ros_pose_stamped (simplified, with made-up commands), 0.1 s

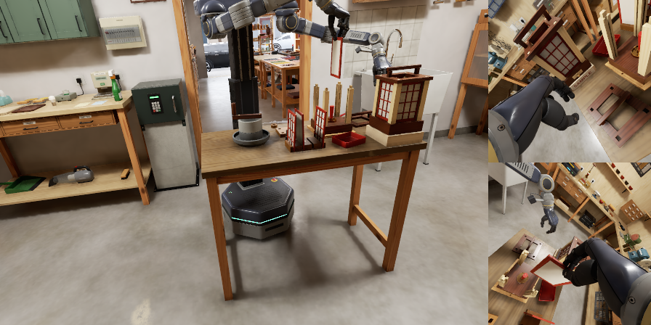R 515 204 1250, 1 5 -100, 25 97 5, 1, tips 15 38 124, 23 54 125, 6 53 125, -10 43 56, -22 42 51. L 479 512 1002, 0 0 -100, -91 41 0, 33, tips 14 -22 124, 24 -71 126, 6 -71 126, -10 -40 66, -21 -39 59. Base. Camera 1555 -679 1303, -84 32 -43, 39 92 -8
right_pose: {position: {x: 0.5153, y: 0.2037, z: 1.2503}, orientation: {x: 0.128, y: 0.991, z: 0.024, w: 0.000}}
right_gripper: {position: 0.0008}
right_thumb: {thumb_x: 0.0151, thumb_y: 0.0377, thumb_z: 0.1241}
right_index: {index_x: 0.0231, index_y: 0.0540, index_z: 0.1253}
right_middle: {middle_x: 0.0061, middle_y: 0.0529, middle_z: 0.1252}
right_ring: {ring_x: -0.0100, ring_y: 0.0432, ring_z: 0.0557}
right_little: {little_x: -0.0220, little_y: 0.0417, little_z: 0.0507}
left_pose: {position: {x: 0.4794, y: 0.5123, z: 1.0016}, orientation: {x: 0.542, y: -0.841, z: -0.001, w: 0.002}}
left_gripper: {position: 0.0333}
left_thumb: {thumb_x: 0.0144, thumb_y: -0.0225, thumb_z: 0.1241}
left_index: {index_x: 0.0239, index_y: -0.0706, index_z: 0.1256}
left_middle: {middle_x: 0.0065, middle_y: -0.0710, middle_z: 0.1257}
left_ring: {ring_x: -0.0101, ring_y: -0.0402, ring_z: 0.0658}
left_little: {little_x: -0.0212, little_y: -0.0394, little_z: 0.0591}
base: {forward: 0.0000, left: 0.0000, turn_left: 0.000}

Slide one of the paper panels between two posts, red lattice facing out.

right_pose: {position: {x: 0.4985, y: 0.2528, z: 1.2474}, orientation: {x: 0.128, y: 0.991, z: 0.026, w: 0.002}}
right_gripper: {position: 0.0000}
right_thumb: {thumb_x: 0.0171, thumb_y: 0.0518, thumb_z: 0.1186}
right_index: {index_x: 0.0222, index_y: 0.0466, index_z: 0.1221}
right_middle: {middle_x: 0.0055, middle_y: 0.0453, middle_z: 0.1217}
right_ring: {ring_x: -0.0103, ring_y: 0.0426, ring_z: 0.0559}
right_little: {little_x: -0.0217, little_y: 0.0417, little_z: 0.0506}
left_pose: {position: {x: 0.4794, y: 0.5124, z: 1.0019}, orientation: {x: 0.542, y: -0.841, z: -0.001, w: 0.002}}
left_gripper: {position: 0.0331}
left_thumb: {thumb_x: 0.0145, thumb_y: -0.0226, thumb_z: 0.1241}
left_index: {index_x: 0.0238, index_y: -0.0707, index_z: 0.1256}
left_middle: {middle_x: 0.0065, middle_y: -0.0709, middle_z: 0.1257}
left_ring: {ring_x: -0.0102, ring_y: -0.0401, ring_z: 0.0658}
left_little: {little_x: -0.0215, little_y: -0.0394, little_z: 0.0585}
